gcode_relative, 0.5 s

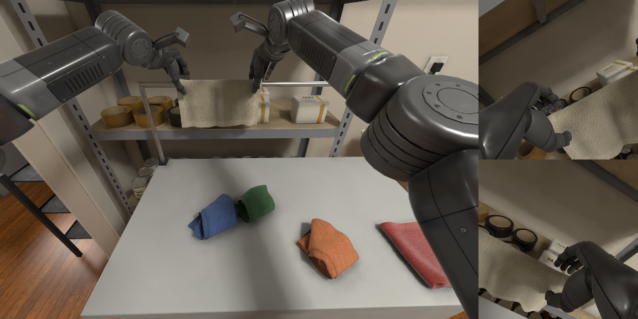R 776 -45 1121, 25 20 -95, 97 2 25, 46, tips 15 17 124, 21 77 125, 4 78 125, -12 78 122, -28 80 109. L 769 167 1124, 42 -19 -89, -90 -1 -43, 45, tips 15 -16 124, 21 -77 125, 4 -77 125, -12 -78 122, -27 -80 109. Base. Head 0 27. Camera 171 1 1279, 80 0 -60, 0 -100 0

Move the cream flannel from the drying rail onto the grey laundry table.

T1 G91 G1 X0.0 Y0.3 Z-0.1 A0.0 B0.0 C0.0 S34.4
T1 M100 (thumb) -0.1 5.3 0.0
T1 M100 (index) 0.0 -7.6 0.0
T1 M100 (middle) 0.0 -7.4 0.0
T1 M100 (ring) 0.0 -8.3 0.1
T1 M100 (little) -0.1 -6.0 0.0
T2 G91 G1 X0.0 Y0.0 Z0.0 A0.0 B0.0 C0.0 S32.4
T2 M100 (thumb) 0.0 -7.5 -0.3
T2 M100 (index) 0.0 7.6 0.0
T2 M100 (middle) 0.0 6.8 0.8
T2 M100 (ring) 0.0 7.3 0.1
T2 M100 (little) 0.1 8.5 0.0
